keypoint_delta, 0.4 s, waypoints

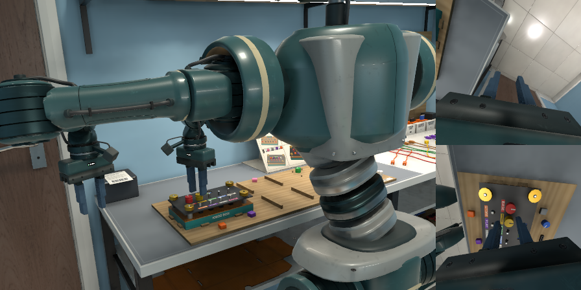R -77 358 959, 0 100 -1, -74 0 68, 32. L -314 323 792, 0 100 0, -69 0 -73, 35. Base. Camera 448, -1 24 97, 100 6 0

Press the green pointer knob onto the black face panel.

R594492589517501518486501482 L500500500 B500500500
